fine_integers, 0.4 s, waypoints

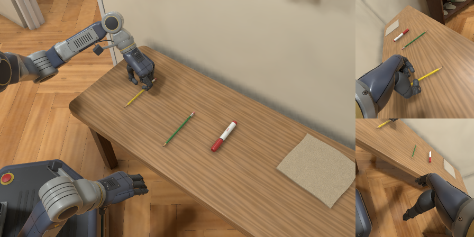R 367 -49 51, 0 1 -100, 82 57 0, 96, tips 15 -12 123, 21 106 124, 4 106 125, -13 107 122, -28 104 102. L 447 360 34, -6 -6 -100, -71 71 0, 11, tips 17 -29 106, 17 -65 107, 6 -43 74, -10 -40 66, -22 -39 60. Camera 487 -395 831, 7 60 -80, 99 -14 -2
36657,-4875,5093,-14498,-27861,-91,9600,1494,-1204,12306,2110,10565,12424,396,10632,12533,-1253,10668,12163,-2814,10435,10223,44724,35953,3397,11700,-28312,535,1090,1714,-2850,10609,1746,-6534,10743,623,-4347,7431,-985,-4024,6630,-2152,-3914,5960

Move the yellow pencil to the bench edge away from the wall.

36667,-4863,5047,-14496,-27859,-86,9600,1492,-1200,12307,2112,10562,12425,393,10631,12533,-1256,10666,12164,-2816,10434,10224,44797,36273,-871,11681,-28273,410,1112,1716,-2829,10618,1675,-6606,10756,619,-4352,7437,-986,-4027,6698,-2141,-3907,6018
